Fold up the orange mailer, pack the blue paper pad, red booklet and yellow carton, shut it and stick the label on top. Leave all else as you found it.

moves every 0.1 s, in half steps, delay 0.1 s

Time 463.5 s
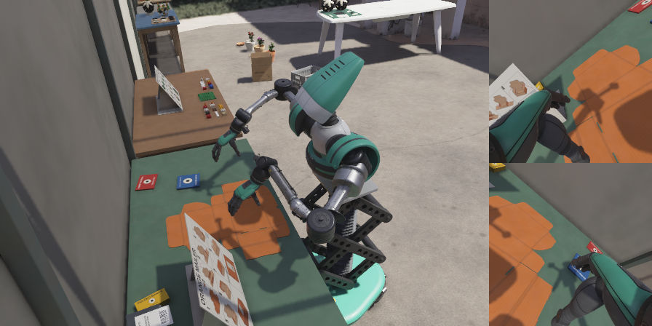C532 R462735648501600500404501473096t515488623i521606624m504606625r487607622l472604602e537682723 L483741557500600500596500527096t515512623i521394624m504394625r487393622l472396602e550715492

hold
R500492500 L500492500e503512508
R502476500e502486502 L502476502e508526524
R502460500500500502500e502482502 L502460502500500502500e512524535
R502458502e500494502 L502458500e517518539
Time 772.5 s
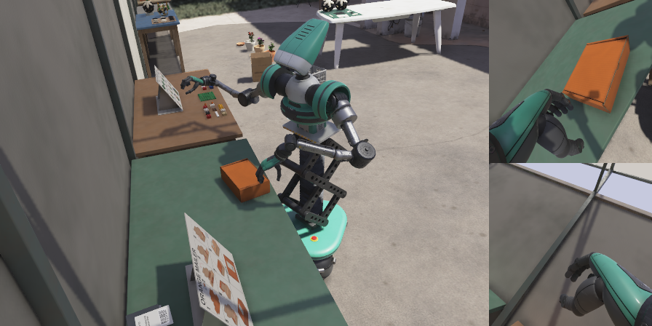C532 R388707822431547444464412470031t515523624i524570625m506570625r490540566l478540559e487721803 L512747613503600498599497484058t515490624i521417625m504416625r488416621l473414610e614721610

B501502505
B505507516
B510514532
B515521547
B518527559
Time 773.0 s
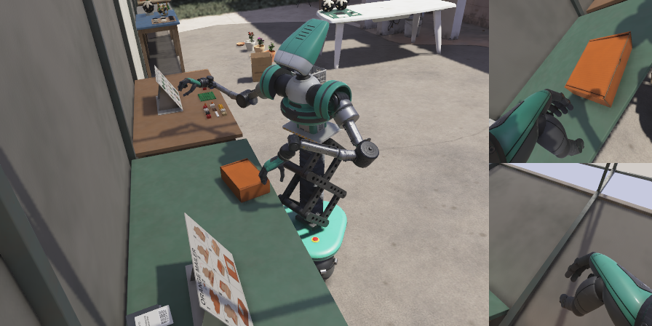C532 R384707811434547441465411469031t515523624i524570625m506570625r490540566l478540559e483721795 L517746607503600498599496488058t515490624i521417625m504416625r488416621l473414610e619721608

B520531566
B520532570
B520531569
R502498502 B519529565
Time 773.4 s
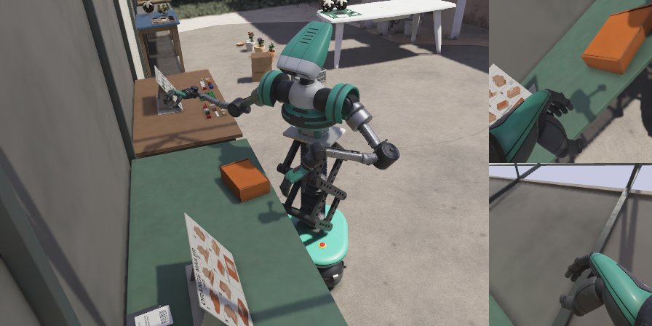C532 R371707757447547430472412462031t515523624i524570625m506570625r490540566l478540559e472721762 L541747583504600499600496508058t515490624i521417625m504416625r488416621l473414610e641721605

B516525556
B513520544
B509513529
B504506514
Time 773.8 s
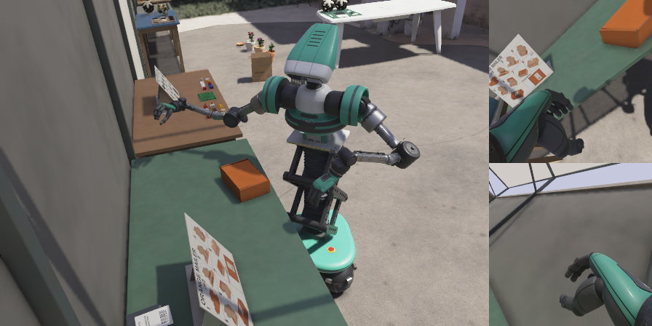C532 R369707709459547422479412458031t515523624i524570625m506570625r490540566l478540559e467721732 L566747566503600500597497524058t515490624i521417625m504416625r488416621l473414610e661721605

B504503510
B510505520
B518510537
B524515551
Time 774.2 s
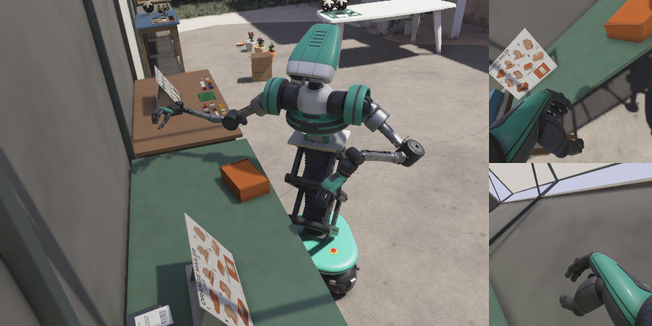C532 R369707697463546419481411458031t515523624i524570625m506570625r490540566l478540559e466721722 L572746564504600499596497529058t515490624i521417625m504416625r488416621l473414610e666721606

B529519562
B532522568
B533522570
B531520567
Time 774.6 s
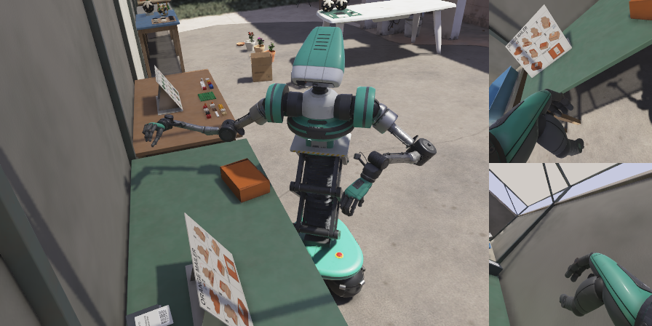C532 R372707644478547414489412454031t515523624i524570625m506570625r490540566l478540559e463721688 L596747550504600501589496546058t515490624i521417625m504416625r488416621l473414610e680721609

B527518560
B523515549
B517510536
B509505520
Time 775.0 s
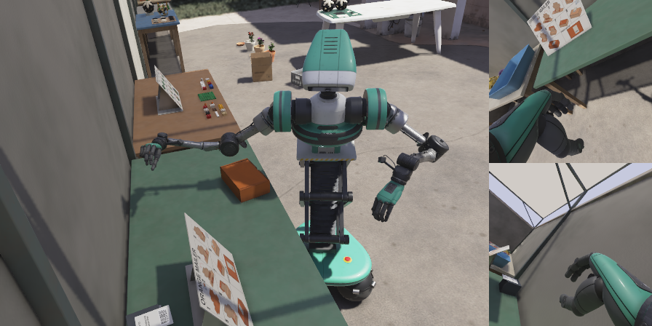C532 R385707593494547412497412453031t515523624i524570625m506570625r490540566l478540559e466721653 L622747541503600502579496561058t515490624i521417625m504416625r488416621l473414610e694721614

B504501508
B507496508
B515492517
B524489528
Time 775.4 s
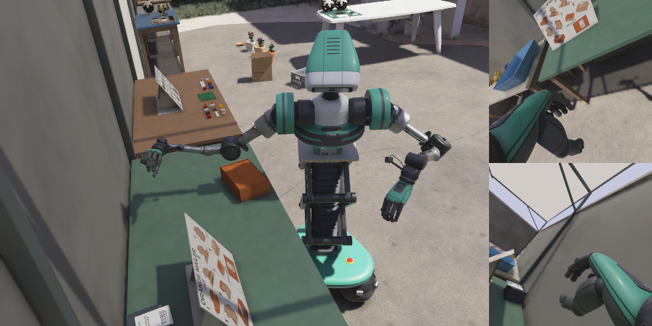C532 R388706583498547412499411453031t515523624i524570625m506570625r490540566l478540559e467721644 L628746540503600501577497564058t515490624i521417625m504416625r488416621l473414610e696721615

B531487536
B536484541
B539482545
B541482548
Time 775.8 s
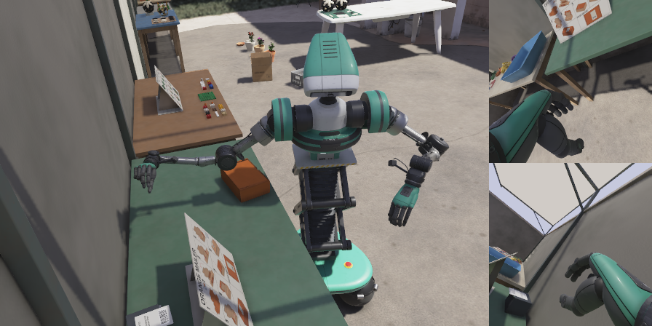C532 R390707550507547412504412453031t515523624i524570625m506570625r490540566l478540559e462721620 L633747532503600502570497572058t515490624i521417625m504416625r488416621l473414610e693721615

B541482548
B539483546
B536484542
B531486537
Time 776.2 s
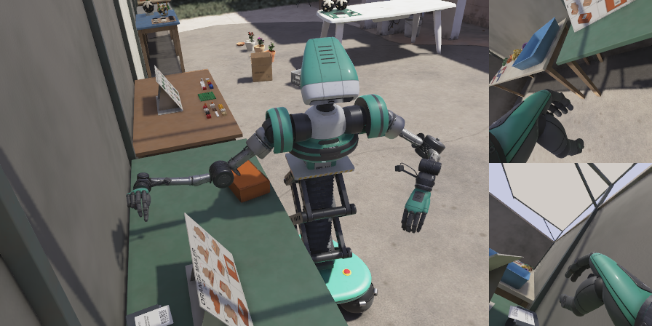C532 R398707506519547414510412454031t515523624i524570625m506570625r490540566l478540559e459721586 L640747523503600502559496581058t515490624i521417625m504416625r488416621l473414610e689721613

B524489529
B517492520
B509496510
hold
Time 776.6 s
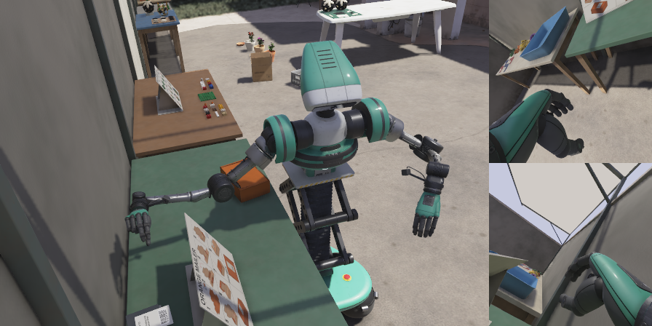C532 R406707479527547416514412455031t515523624i524570625m506570625r490540566l478540559e460721564 L646747518503600503551496586058t515490624i521417625m504416625r488416621l473414610e687721612

hold
hold
hold
hold
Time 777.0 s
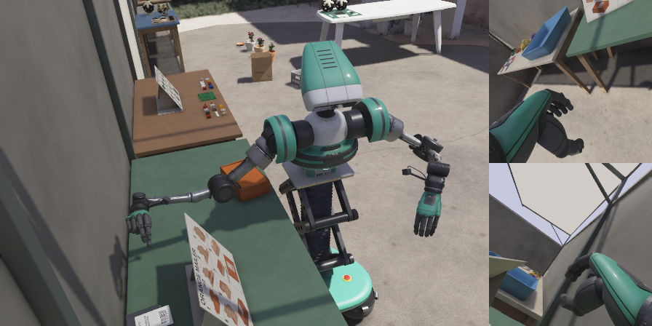C532 R407706479527547416515412456031t515523624i524570625m506570625r490540566l478540559e461721563 L647746518503600502551497586058t515490624i521417625m504416625r488416621l473414610e687721612

hold
hold
hold
R500500500 L500500500
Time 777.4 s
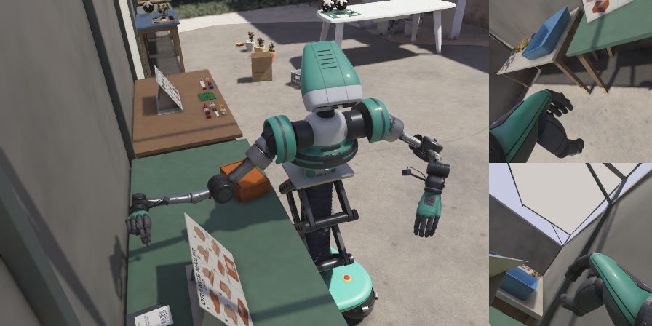C532 R407707478527547416515412455031t515523624i524570625m506570625r490540566l478540559e460721563 L647747518503600503551496586058t515490624i521417625m504416625r488416621l473414610e687721612

R500510498e504510494 L500510500e502506500
R502522498e505524486 L500524500e506516500
R502538498502500500500e507540483 L500538500502500500500e508530497
R502546498e507546483 L500548498e510536497
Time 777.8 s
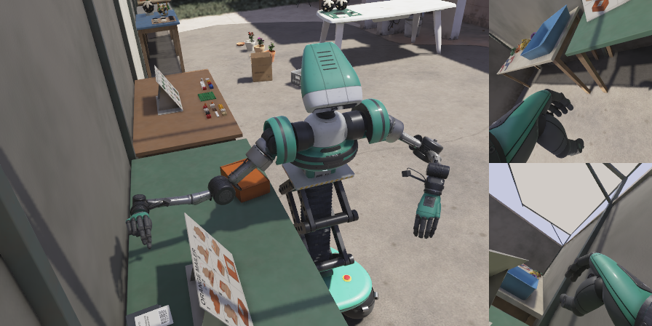C532 R407709478527547416515412455031t515523624i524570625m506570625r490540566l478540559e461724562 L647749518503600503551496586058t515490624i521417625m504416625r488416621l473414610e687723612

R500554498e507548483 L500554498e510538501
R500548500e505546486 L500548500e510536499
R500540500e503546488 L500540502e508536499
R500538500e503546488 L500538502500500502500e510536497
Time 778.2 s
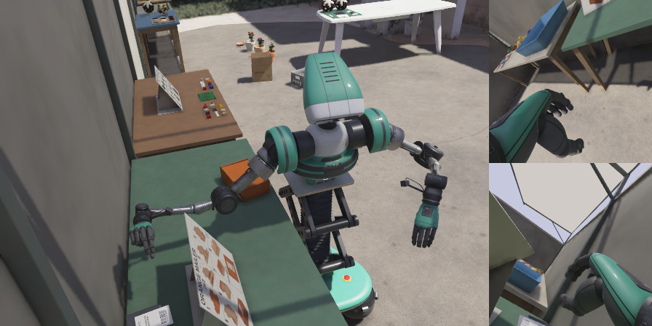C532 R407721478527548416515412455031t515523624i524570625m506570625r490540566l478540559e463734558 L647761518503600503551496586058t515490624i521417625m504416625r488416621l473414610e689731612

R500540500e503546488 L500540500e510538495
R500540500e503546488 L500540498e510538495
R500538500e501546488 L500538500e510536495
R500538500e501548488 L500540502e512534497
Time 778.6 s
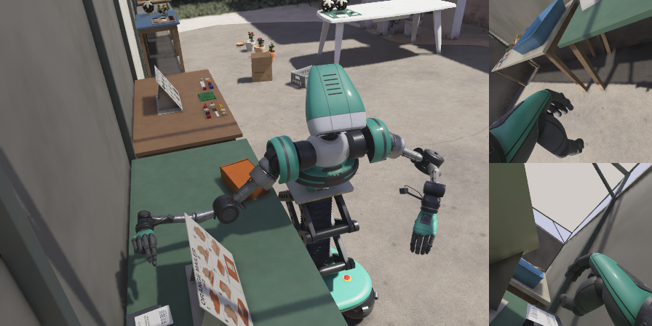C532 R407729477527548416515412455031t515523624i524570625m506570625r490540566l478540559e463744556 L647769518502600503551496586058t515490624i521417625m504416625r488416621l473414610e691739612

R500540502e503550488 L500542500e512536497
R500540502e503548486 L500540500e512534495
R500536500e503546486 L500536500e512532495
R500528502e501544484 L500526500e514526495
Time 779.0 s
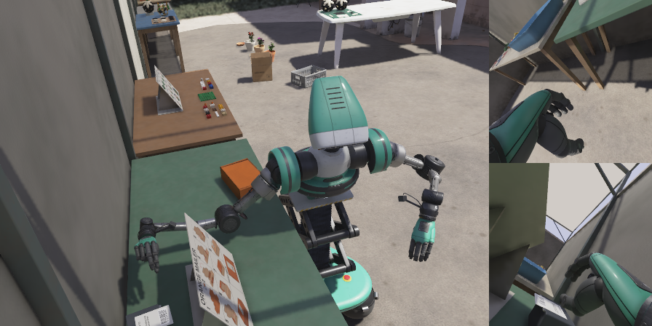C532 R407738478527548416515412455031t515523624i524570625m506570625r490540566l478540559e464755553 L647778518502600503551496586058t515490624i521417625m504416625r488416621l473414610e693746611

R500516502498500500500e499538486 L500514502498500498500e514520495
R498502502e499518490 L500500502e510506497
Le504498500
hold
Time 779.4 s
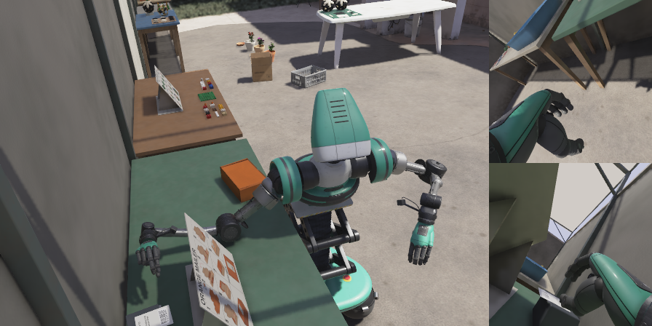C532 R407743478527547416515412455031t515523624i524570625m506570625r490540566l478540559e464762550 L647782518503600503551496586058t515490624i521417625m504416625r488416621l473414610e696751610

hold
hold
R502502498
R504500496500498500500
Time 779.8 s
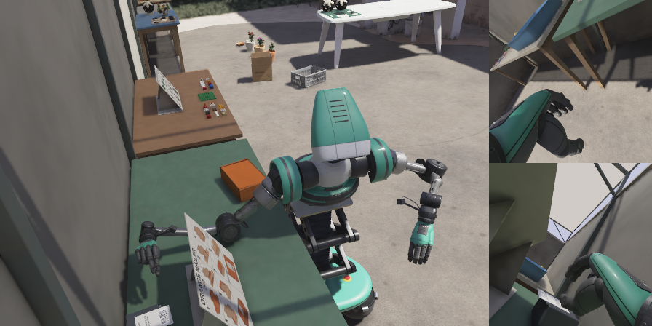C532 R407742478527547416515412455031t515523624i524570625m506570625r490540566l478540559e464762550 L647781518503600502551497586058t515490624i521417625m504416625r488416621l473414610e696750610

R507500487498496504500e495496512
R512504477496496506500e490496525
R516514471494494506500e488496531
R518524467e486496533
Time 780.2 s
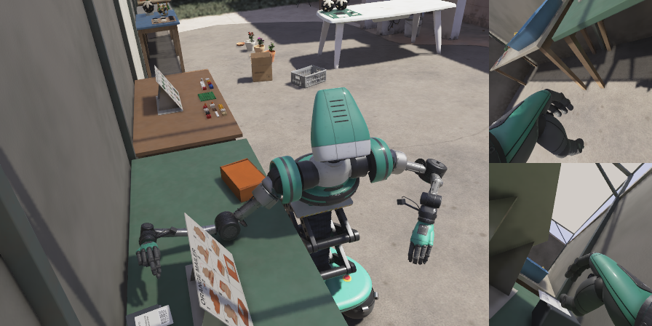C532 R409742475528547416518412457031t515523624i524570625m506570625r490540566l478540559e463761553 L647782518503600502551496586058t515490624i521417625m504416625r488416621l473414610e696750610

R514536467500498500500e484492535
R508544473502500496500e484488535
R503548482504504494500e488490531
R497544488504506496500e492492523
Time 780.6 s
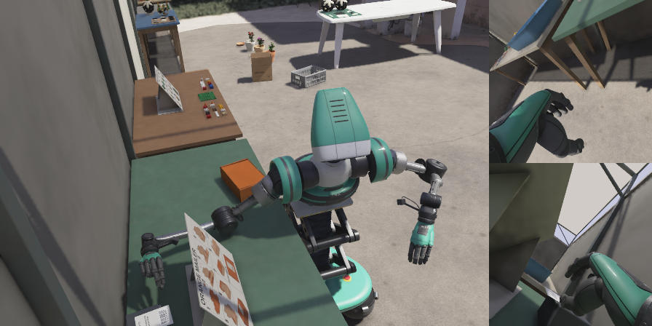C532 R412749468530546416519411458031t515523624i524570625m506570625r490540566l478540559e460759560 L647782518503600502551496586058t515490624i521417625m504416625r488416621l473414610e696750610

R496530494502504498500e493492515
R498516498502502498500 L500502500
hold
hold
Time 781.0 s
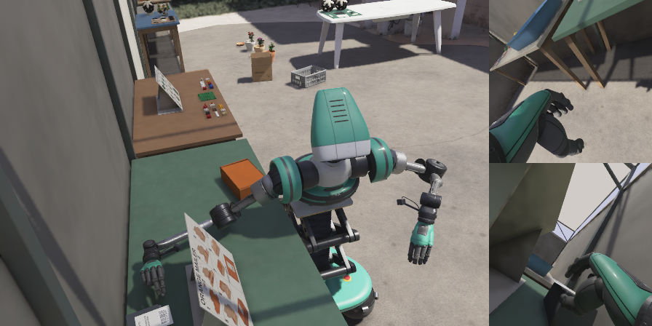C532 R411756466529547417515412456031t515523624i524570625m506570625r490540566l478540559e458758563 L647782518503600502551496586058t515490624i521417625m504416625r488416621l473414610e696750610

hold
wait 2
R500498502
hold
hold
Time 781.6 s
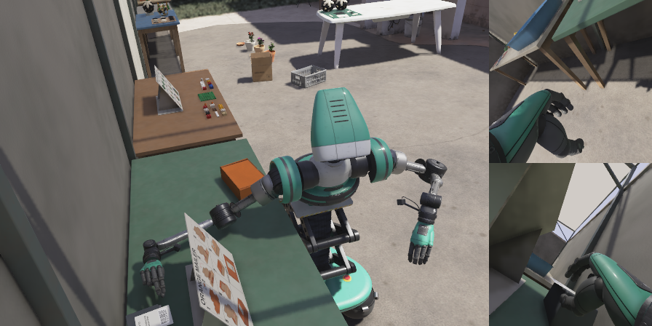C532 R412756466529547417515412455031t515523624i524570625m506570625r490540566l478540559e458758563 L647782518503600502551496586058t515490624i521417625m504416625r488416621l473414610e696750610

hold
R507504483
R514510465
R517512459
R515512463
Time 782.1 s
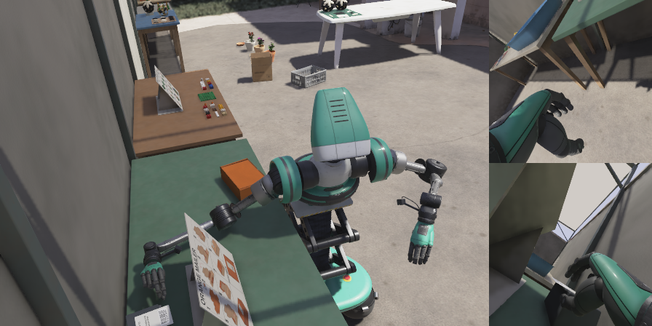C532 R413757463529547417515412456031t515523624i524570625m506570625r490540566l478540559e459758561 L647782518503600502551496586058t515490624i521417625m504416625r488416621l473414610e696750610

R512508469
R510502471
R508500473
R508500477
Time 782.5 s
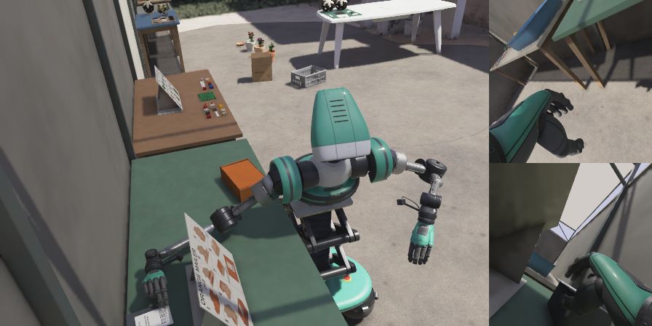C532 R416759455529547417515412456031t515523624i524570625m506570625r490540566l478540559e460758556 L647782518503600502551496586058t515490624i521417625m504416625r488416621l473414610e696750610

R505500486
R502500496
hold
hold
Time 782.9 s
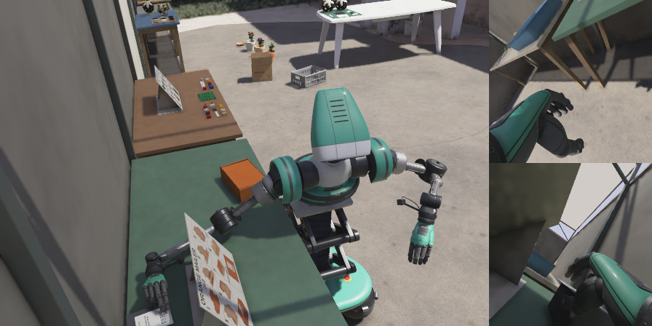C532 R417759452529547417515412456031t515523624i524570625m506570625r490540566l478540559e460757554 L647782518503600502551496586058t515490624i521417625m504416625r488416621l473414610e696750610

Rt500503500i500498500m500498500
Rt500505500i500496500m500496500
Rt500505500m500496500
Rt500504500i500496500m500496500
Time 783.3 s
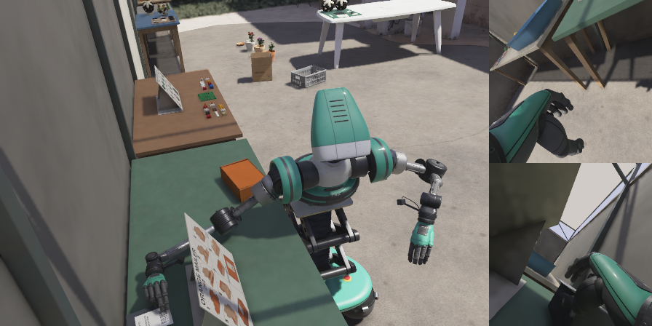C532 R417759452529547417515412456026t515527624i524567625m506567625r490540566l478540559e460757554 L647782518503600502551496586058t515490624i521417625m504416625r488416621l473414610e696750610

Rt500504500i500496500m500496500
Rt500504500i500496500m500496500
Rt500504500i500496500m500496500
Rt500504500i500496500m500496500
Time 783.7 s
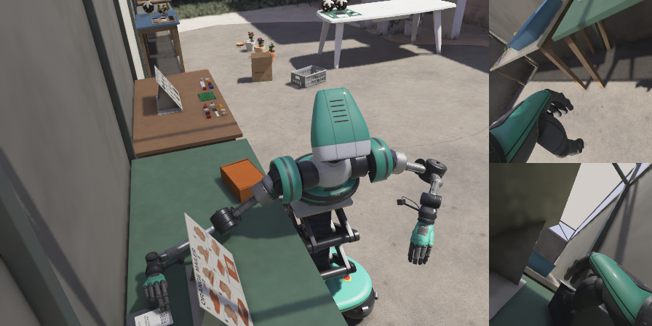C532 R417759452529547417515412456016t515531624i524562625m506562625r490540566l478540559e460757554 L647782518503600502551496586058t515490624i521417625m504416625r488416621l473414610e696750610

Rt500504500i500496500m500496500
Rt500504500i500496500m500495500
Rt500504500i500496500m500495500
Rt500504500i500496500m500495500
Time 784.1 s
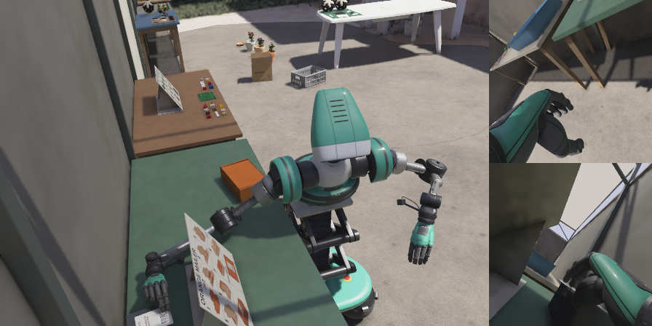C532 R417759452529547417515412456007t515536624i524558625m506557625r490540566l478540559e460757554 L647782518503600502551496586058t515490624i521417625m504416625r488416621l473414610e696750610

Rt500504500i500496500m500495500
Rt499504500i500495500m500501500
Rt499500500m500498499
Rt500504498i499498499m499496498r500500499
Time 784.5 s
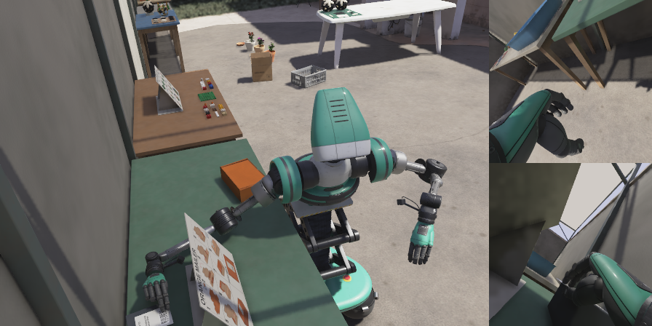C532 R417759452529547417515412456001t515539625i524554626m507556626r490540566l478540559e460757554 L647782518503600502551496586058t515490624i521417625m504416625r488416621l473414610e696750610

Rt501508497i499497498m499493497r500500497l500500498
Rm499495498l501500497
Rm500495498r500500497
Rt501506498r500500497l501501498
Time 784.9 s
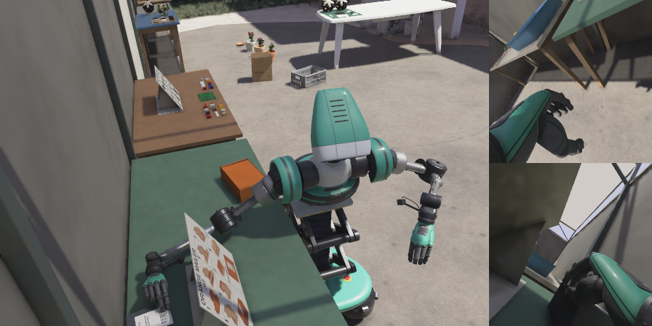C532 R417759452529547416515412456000t515541624i524554625m506554625r490540563l479540557e460757554 L647782518503600502551496586058t515490624i521417625m504416625r488416621l473414610e696750610

Ri499496498l501500498
Rr500500497l500500498
Rl500500498
R500500500r500501497l500500498
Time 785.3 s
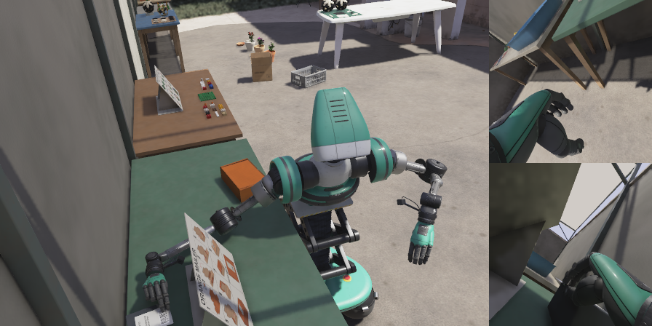C532 R417759452529547416515412456000t515541624i524554625m507554625r490540560l479540555e460757554 L647782518503600502551496586058t515490624i521417625m504416625r488416621l473414610e696750610

R502492502
R504480506i499497499r500501498l500501498
R509466509
R511456513e494500528
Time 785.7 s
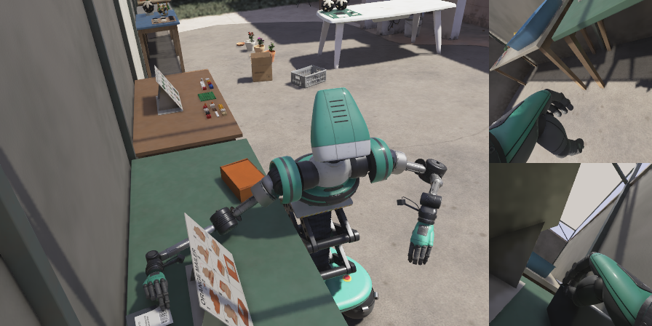C532 R417756453529547417515412455000t515541624i523553624m506553625r490541558l479541552e460758555 L647782518503600503551496586058t515490624i521417625m504416625r488416621l473414610e696750610

R511454513r499501499l500501499
R509454513
R507450520
R506442528r500502499
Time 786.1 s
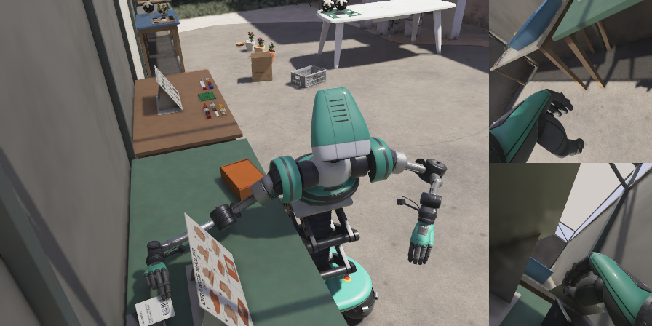C532 R420747456529547417515412455000t515541624i523553625m506553625r490542557l478542551e459758561 L647782518503600502551496586058t515490624i521417625m504416625r488416621l473414610e696750610

R505438538498500500500
R499440544
R490446555e492492535
R481454566e492490535
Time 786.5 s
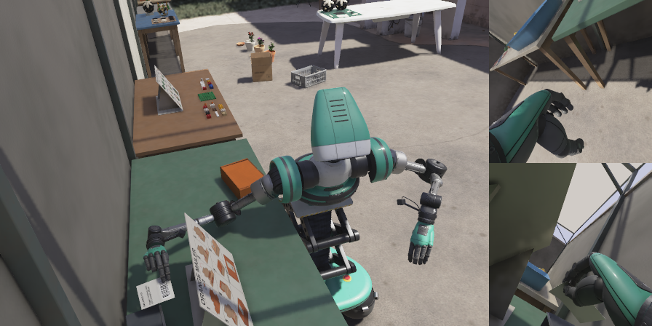C532 R420734464529547416516412456000t515541624i523553625m506553625r490543556l478542551e458758567 L647782518503600502551496586058t515490624i521417625m504416625r488416621l473414610e696750610

R477458572e494492530
R477462568e496492524
R485476543
hold
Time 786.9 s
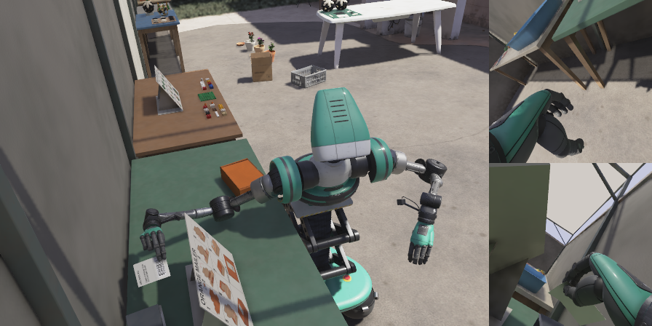C532 R416726479529547416515412456000t515541624i523553625m506553625r490543556l478542551e457756574 L647782518503600502551496586058t515490624i521417625m504416625r488416621l473414610e696750610

hold
hold
R500498500 L500498500
R500490502e505502488 L500490502e500488502
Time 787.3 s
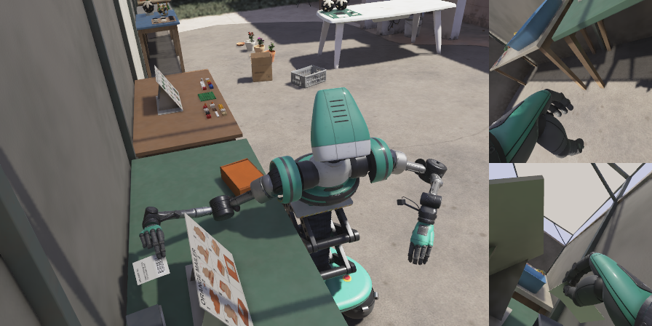C532 R415725479529547417516412456000t515541624i523553625m506553625r490543556l478542551e456756575 L647782518503600502551496586058t515490624i521417625m504416625r488416621l473414610e696750610

R500476502e510498475 L500476502e498474504
R500462502498500498500e512484471 L500460500498500500500e496460506
R500454504e510470473 L500450500e494454504
R500446502e508460475 L500444502e494450502
